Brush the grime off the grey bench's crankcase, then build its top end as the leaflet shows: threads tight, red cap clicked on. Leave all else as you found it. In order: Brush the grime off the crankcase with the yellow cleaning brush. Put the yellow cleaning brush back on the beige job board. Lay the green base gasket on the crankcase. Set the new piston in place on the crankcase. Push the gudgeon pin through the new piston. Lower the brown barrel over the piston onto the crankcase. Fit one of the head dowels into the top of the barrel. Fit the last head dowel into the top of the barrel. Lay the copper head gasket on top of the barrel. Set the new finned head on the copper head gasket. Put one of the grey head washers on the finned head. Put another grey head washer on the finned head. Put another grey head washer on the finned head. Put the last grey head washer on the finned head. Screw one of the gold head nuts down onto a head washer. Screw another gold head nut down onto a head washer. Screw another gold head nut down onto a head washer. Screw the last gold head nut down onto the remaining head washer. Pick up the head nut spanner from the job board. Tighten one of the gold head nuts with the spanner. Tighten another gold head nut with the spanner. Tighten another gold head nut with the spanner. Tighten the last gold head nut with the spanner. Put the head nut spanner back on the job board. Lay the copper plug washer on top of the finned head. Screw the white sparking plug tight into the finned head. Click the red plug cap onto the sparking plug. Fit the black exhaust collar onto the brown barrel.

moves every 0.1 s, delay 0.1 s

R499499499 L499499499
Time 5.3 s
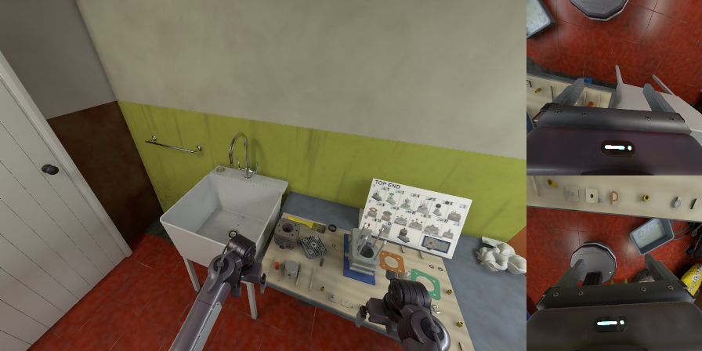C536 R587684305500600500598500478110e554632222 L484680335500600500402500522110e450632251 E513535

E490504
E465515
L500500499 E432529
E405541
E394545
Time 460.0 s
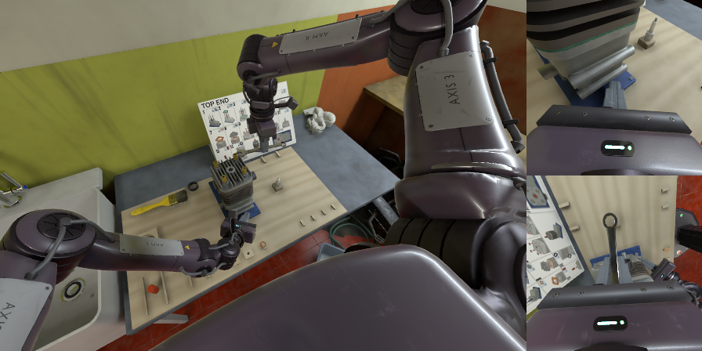C552 R500618370503600501531500405012e556523331 L484673338520553582597499477000e419575274 E472552

R497500500
R497500499
hold
R499500499
R499500499
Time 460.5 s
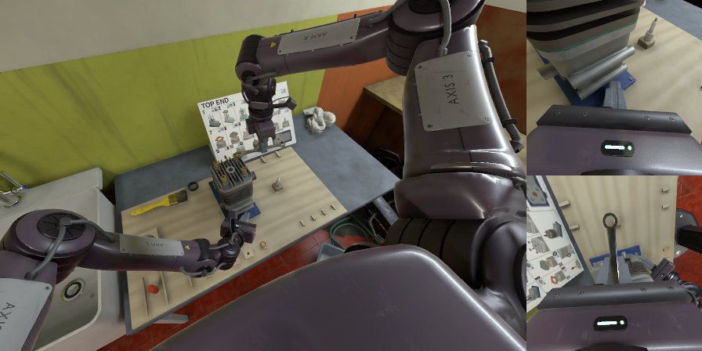C552 R499618369503600501531500405012e556523331 L484673338520553582597499477000e419575274 E472552

hold
hold
R499500500
hold
R499500500
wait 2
R498501499
R496501497
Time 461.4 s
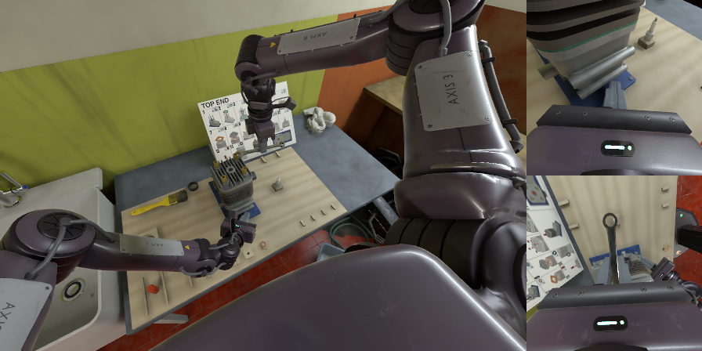C552 R499618369503600501531500405012e555523331 L484673338520553582597499477000e419575274 E472552

R494500496
R494500497
R497500498
hold
hold
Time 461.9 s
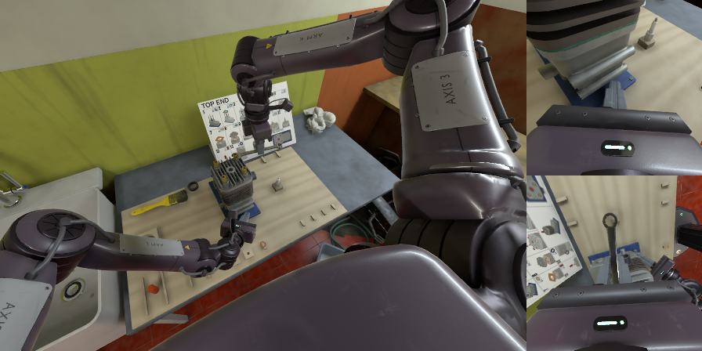C552 R497618367504600501531500405012e555523331 L484673338520553582597499477000e419575274 E472552

hold
R500500498500502500500
R501500496500505500500
R501500495499506500500
R501500494499507499500
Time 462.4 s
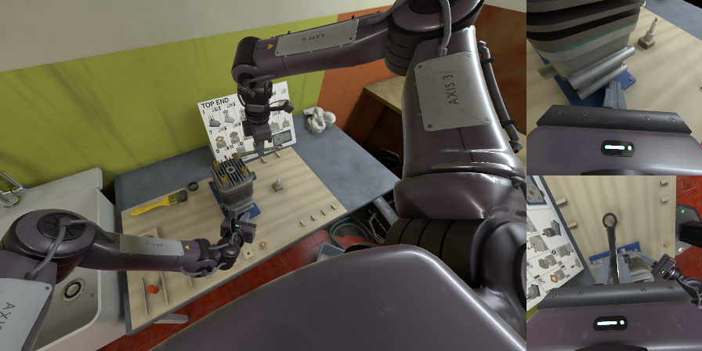C552 R497618366503600502527501404013e555523331 L484673338520553582597499477000e419575274 E472552

R502500492499507499500
R502500490498507500500
R502500488498508500500
R502500487498509499500 L498519491
R502500486497509499500
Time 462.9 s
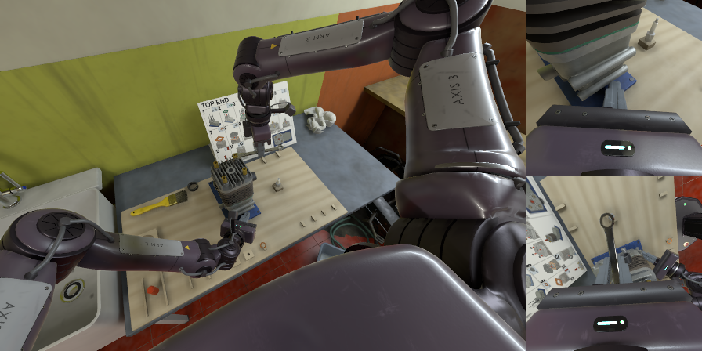C553 R497618365503600503519503402014e558523330 L485672337520553582597499477000e419575273 E472552

R501500485497509499500
R499500485497510500500
R497500485497510500500
R495500484497509500500
R494500483497509501500
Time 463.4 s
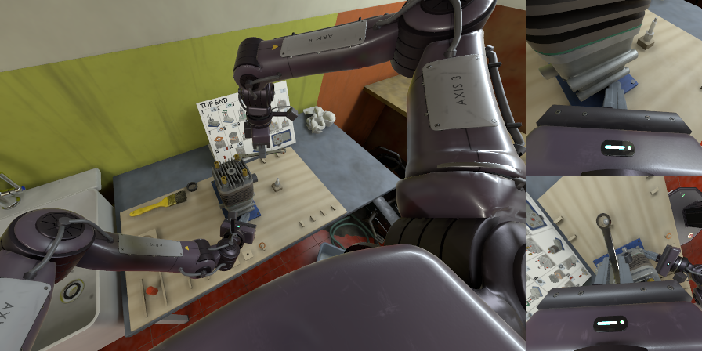C553 R498618362505600503504502400015e558524329 L484672336520553582597499477000e418575272 E472552

R497499499500498500500
L495518493
hold
hold
hold
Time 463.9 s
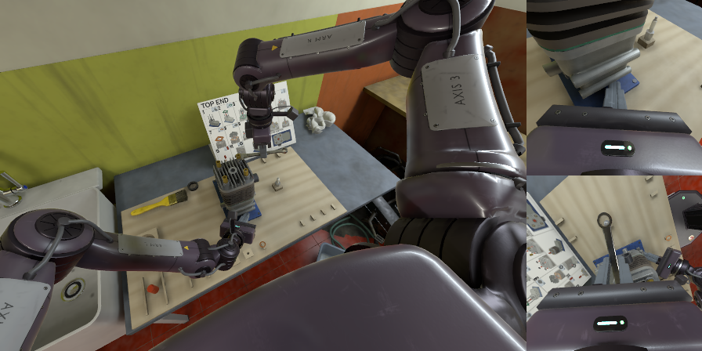C552 R499618363506600503506503400014e558524331 L484673337520553582597499477000e418575274 E472552

R495499499
hold
R495499500500499501500
R495499500500496501500 L497519494
R495499501500493501500
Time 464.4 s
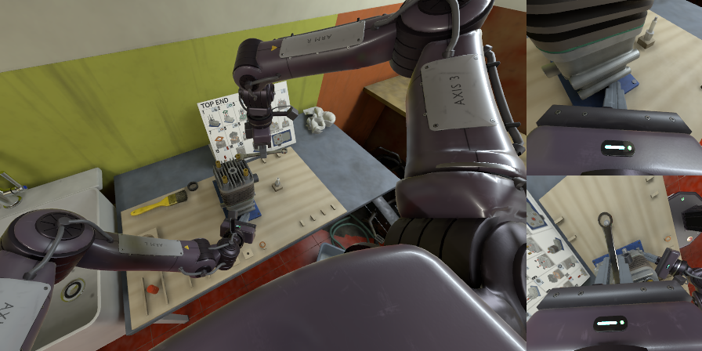C552 R499618363506600503511503401014e557524331 L484673337520553582597499477000e418575274 E472552

R496498503500492501500
R502494506500494501500
R507489506
R507486501500504501500
R503486494500510501500
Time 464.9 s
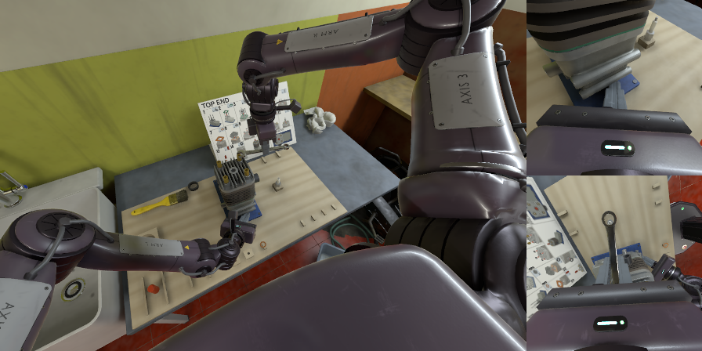C552 R502614365505600504519503402013e560523331 L485673338520553582597499477000e419575274 E472552

R496492488500514501500
R491498483499516501500
R489501481499517501500
R489500481499517501500 L497520495
R490500482499517501500e496498500
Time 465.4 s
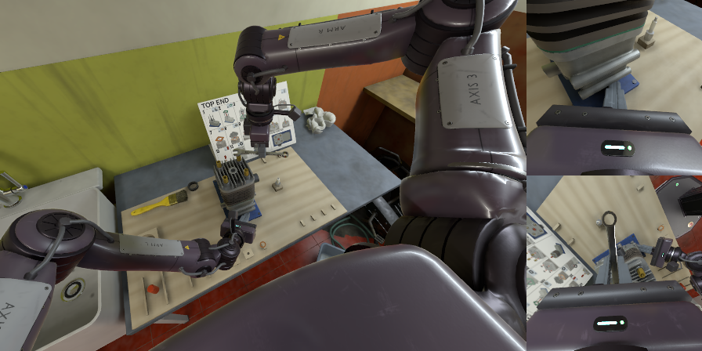C552 R498611356503600502487502401013e562523330 L485673338520553582597499477000e419575274 E472552

R490500482499517501500e494493498
R490500481500517500500e494493498
R490500481500517500500e494497500
R489500482499517501500
R489500482499517501500
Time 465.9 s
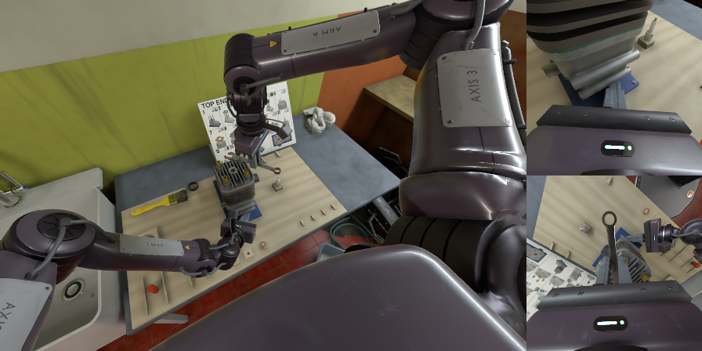C552 R492611345502600500455501411013e559521330 L485673338520553582597499477000e419576274 E472552

R490500482499517500500e493496499
R490500482499517500500e491492497
R490500481499517500500e493495499 L497520494
R490500482499517500500
R490500482499517500500
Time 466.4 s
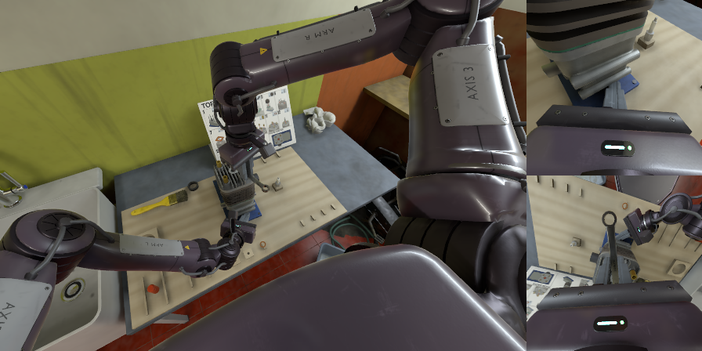C552 R487611336502600498431500428013e556519330 L484673338520553582597499477000e419576274 E472552

R490501482499517500500
R490500482499517500500
R490500482499517500500
R490500482499517500500e490495498
R490500482499517500500e489490496
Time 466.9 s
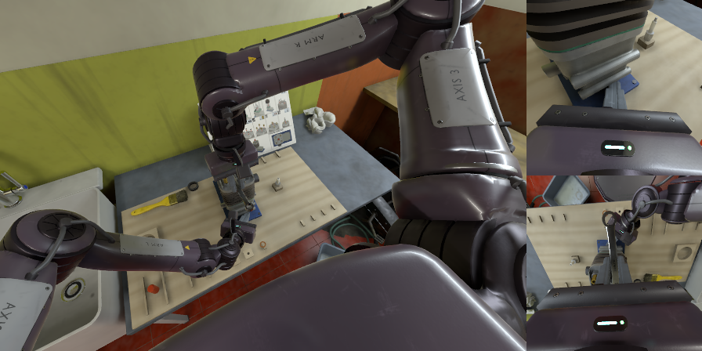C552 R481611324501600496410499457013e551520330 L485673338520553582597499477000e419576274 E472552

R490499481499517500500e489495498
R490500481499517500500
R491501483499517499500
R492502485499515499500
R493506489499511500500
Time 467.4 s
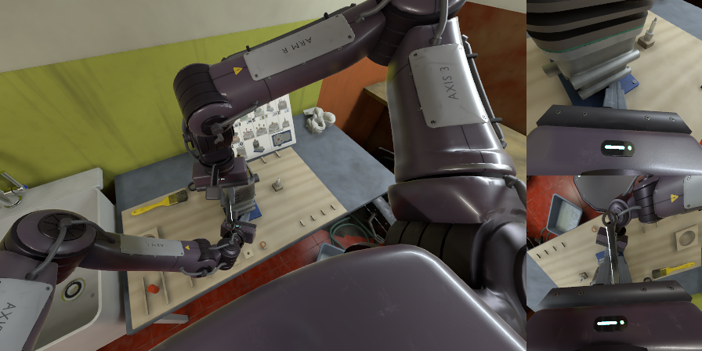C552 R476612314501600494401500488012e545520331 L485673338520553582597499477000e419576274 E472552

R495511494499507500500
R497514499
R499512502500501500500
R500507503
hold
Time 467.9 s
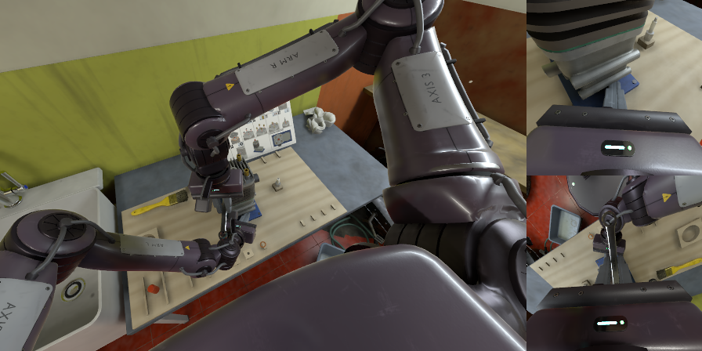C552 R474617313500600494400500494012e542523332 L485673338520553582597499477000e419576274 E472552

hold
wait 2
R501500501
R502500501
hold
hold
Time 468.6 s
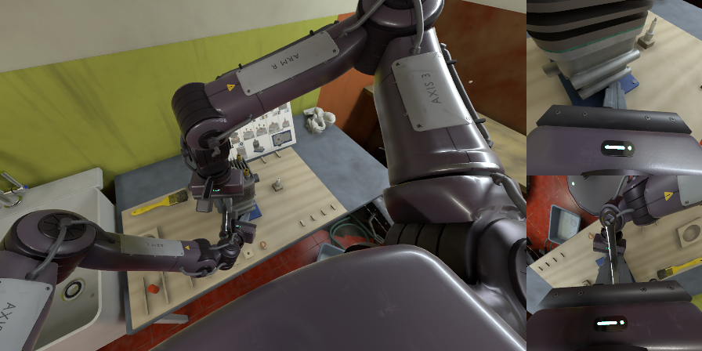C552 R475618313500600494400500494012e542523332 L485673338520553582597499477000e419576274 E472552

hold
hold
R502500503500499500500
R503500505500498500500
hold
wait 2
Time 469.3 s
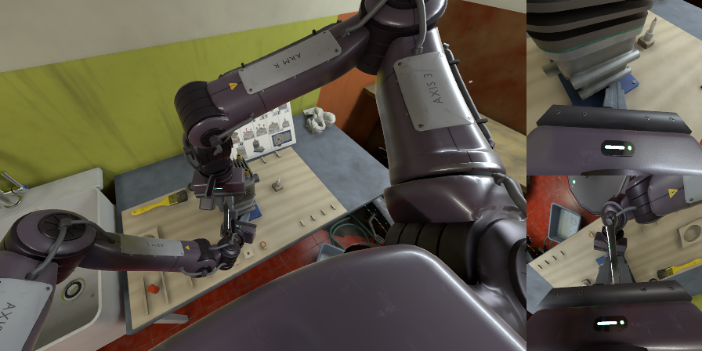C552 R475618314500600494400500493012e543523332 L485673338520553582597499477000e419576274 E472552

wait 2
R501500502500499500500
hold
R500500502
R500500502
R500500502
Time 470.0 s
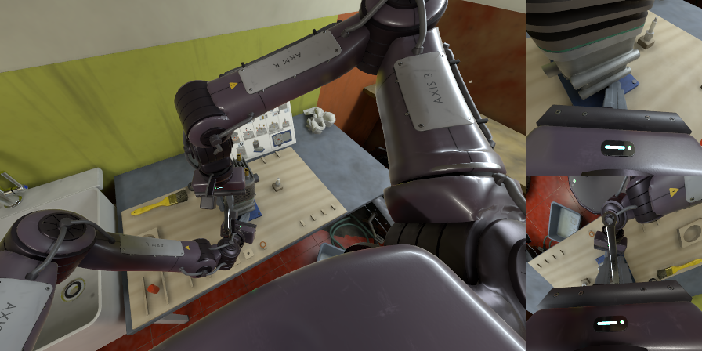C552 R475617314501600494400500492012e543523332 L485673338520553582597499477000e419576274 E472552

R499500501
hold
hold
R500500501
R500500502
hold
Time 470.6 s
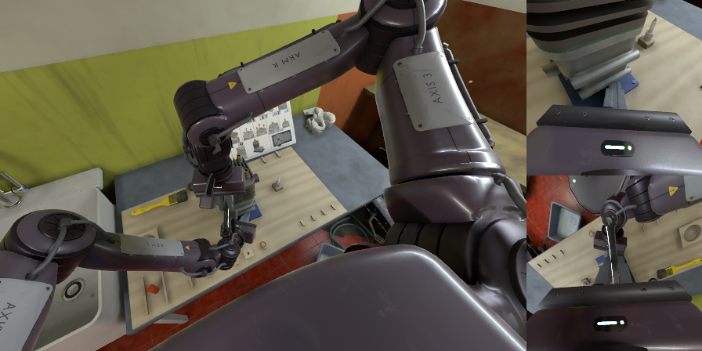C552 R475617315501600494400500492012e543523332 L485673338520553582597499477000e419576274 E472552

hold
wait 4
R499500503
R498500505
R498500507
R498500507
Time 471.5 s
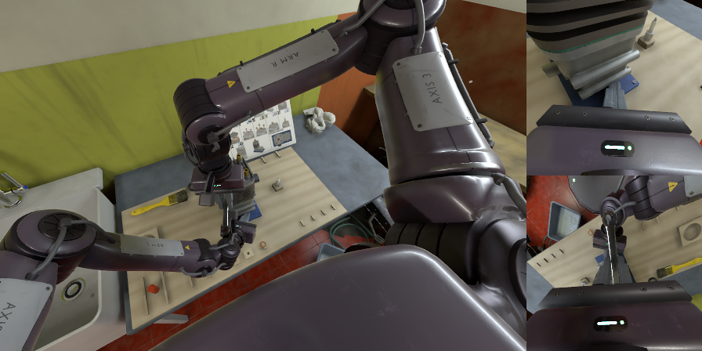C552 R474617316501600494400500492012e543523332 L485673338520553582597499477000e419576274 E472552

R499500505
hold
hold
hold
R495500501500506500500
R491500500500512500500
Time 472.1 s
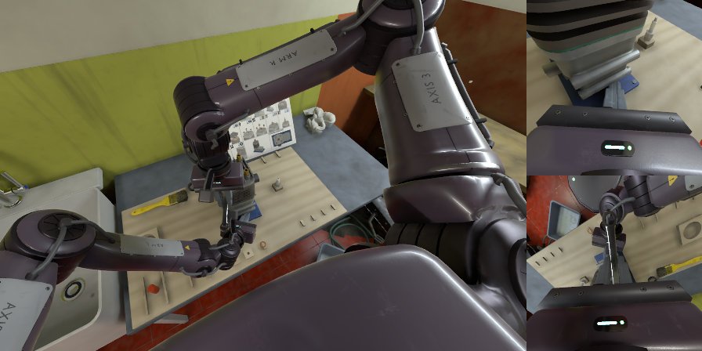C552 R473617317501600494400500495012e542523332 L484673338520553582597499477000e419576274 E472552

R487500500500515501500e491501499
R485500501500518501500
R483500502500521501500
R481499504500523502500
R480499506500525502500
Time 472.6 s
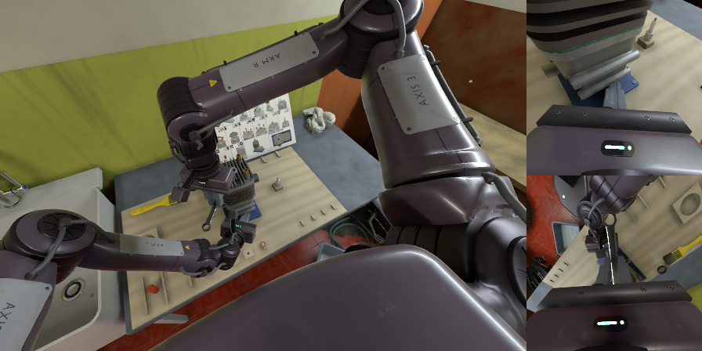C552 R466617318499600494405501530013e536525332 L484673338520553582597499477000e419576274 E472552

R479500508500527502500
R479500511500528502500
R479500513500529502500e489504499
R480499516500530502500e489496496
R481499518501530502500e490497496
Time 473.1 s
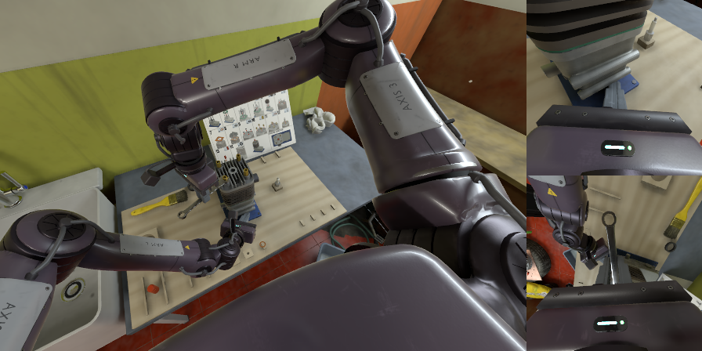C552 R457617323497600495433501574013e529527332 L484673338520553582597499477000e418576275 E472552

R483500521501530501500e492503499
R484499522501530502500e493506500
R487499523501529502500e496506501
R489499524502528502500e496501499
R492499524502527502500e497496498
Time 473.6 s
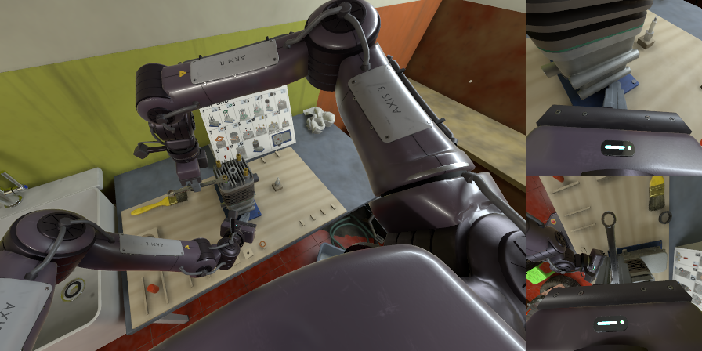C552 R451617333495600497479502598013e525529331 L484673338520553582597499477000e418576275 E472552

R494499524502526502500e498498499
R496499524502524501500
R498499523502522501500
R499499521502520501500
R500499520502517501500
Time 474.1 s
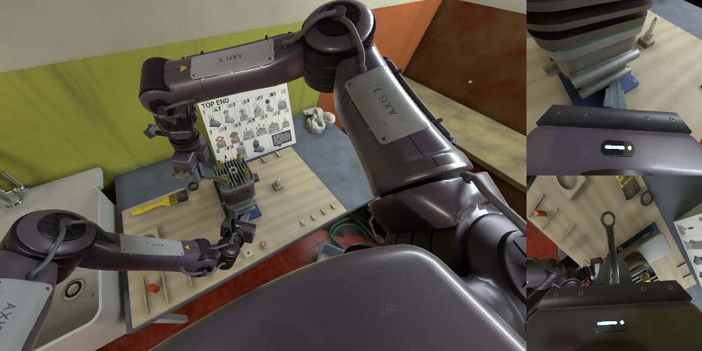C552 R451618341495600499517502598013e525530332 L484673338520553582597499477000e419576275 E472552

R499499515502511501500
R499499512
R499499511503504501500
hold
hold
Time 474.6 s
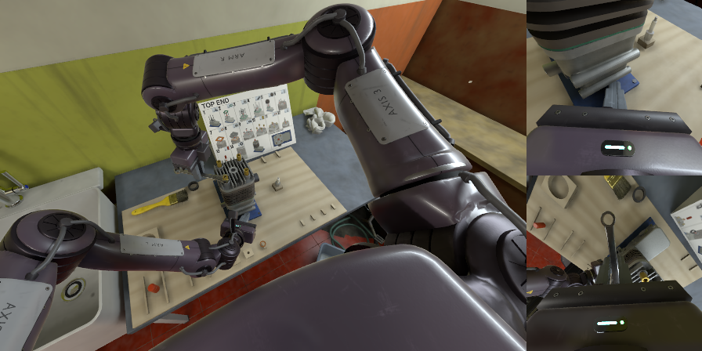C552 R452618342495600500524501597013e526531332 L484673338520553582597499477000e419576275 E472552

hold
hold
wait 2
R500500510502504500500
R500500512502507500500e499495498
R501500514502509500500e499493497
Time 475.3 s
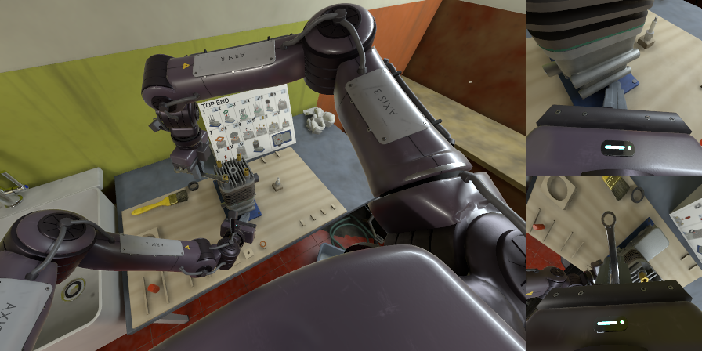C552 R451617343494600501526501597013e526531332 L484673338520553582597499477000e419576275 E472552

R502500514502509500500e500494498
R502500514502510500500e501497499
R502500515502510500500e501499500
R503500515502510500500e501500500
R503500515502510500500
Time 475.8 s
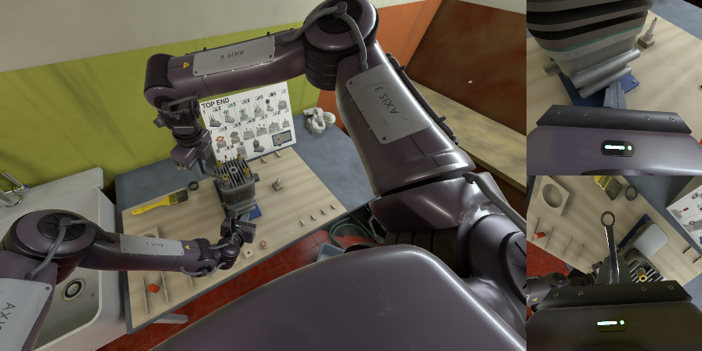C552 R452617345495600501536501593013e526529332 L484673338520553582597499477000e419576275 E472552

R503500514502510500500
R504500514502510500500 L498521496
R504500515502510500500
R505500515502510500500
R505500515502510500500
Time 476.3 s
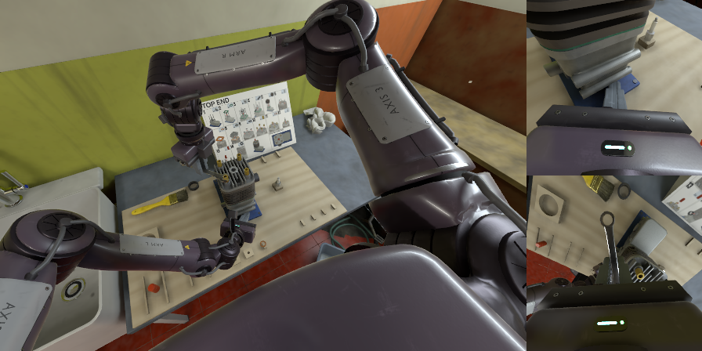C552 R453617347495600501548501588013e527529332 L484673339520553582597499477000e419576275 E472552

R506500515502510500500
R506500515502510500500
R507500515502510500500
R507500515503510500500
R501501502500499500500
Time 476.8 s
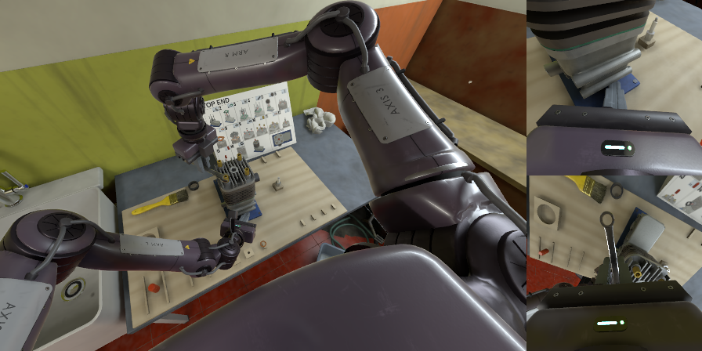C552 R454617349495600501556502583013e528530333 L485673339520553583597499477000e419576275 E472552

hold
hold
hold
hold
hold
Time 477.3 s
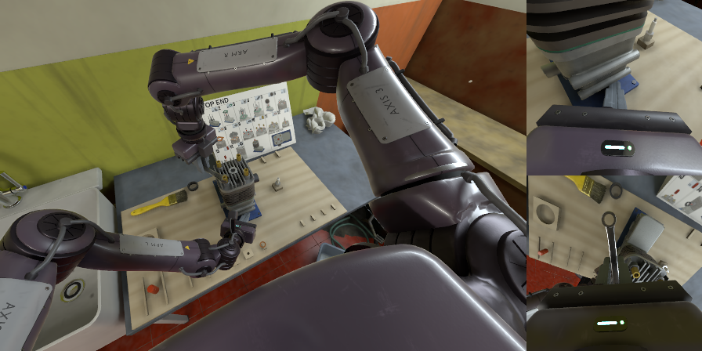C552 R454617348495600501555502583013e527530332 L485673338520553582597499477000e419575274 E472552

R498499501500498500500
R493497500500496500500
R489489500500496500500e488490493 L498520495
R488483501500495500500e487482489 L498519494
R493487499500491500500e492486492
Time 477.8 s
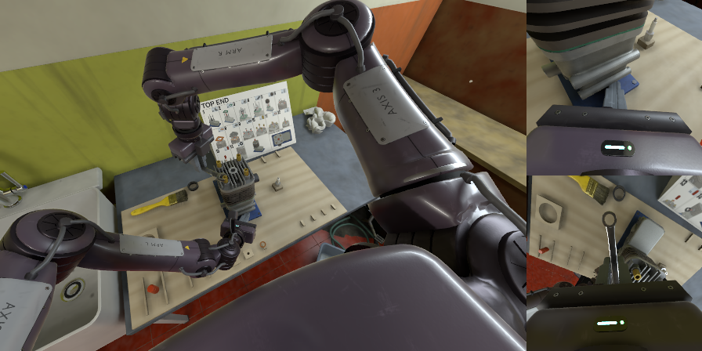C552 R451615348495600501551501586013e524528330 L485673338520553582597499477000e419575274 E472552

R501495497500486500500e497492496
R505498496500483500500e501494498 L499519495
R506500495500482499500
R506500494499482499500
R505500494499482500500
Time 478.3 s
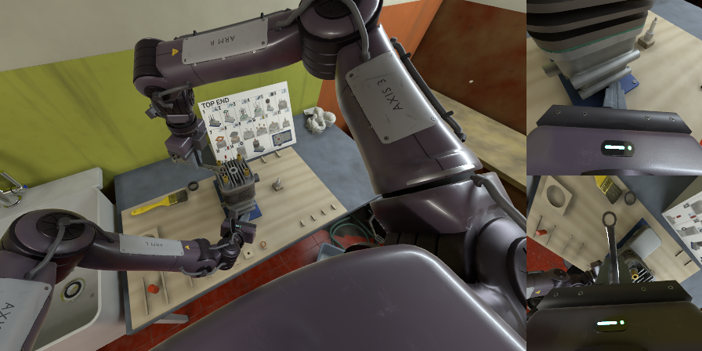C552 R451611346496600500527501596013e523522327 L485672338520553582597499477000e419575274 E472552

R505500494500483500500
R506500494500483500500
R506500494500482500500
R506500494500482500500
R505501494499483500500
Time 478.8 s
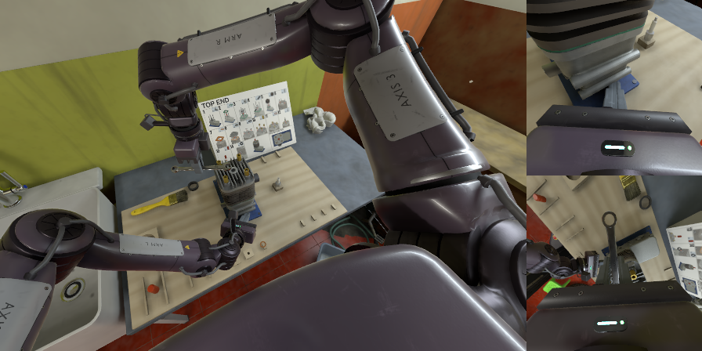C552 R454611342496600499492501600013e526520327 L485672338520553582597499477000e419575274 E472552

R505501494499483500500
R506500494500483500500
R506500494500483500500
R505500494500482500500
R505500494500482500500
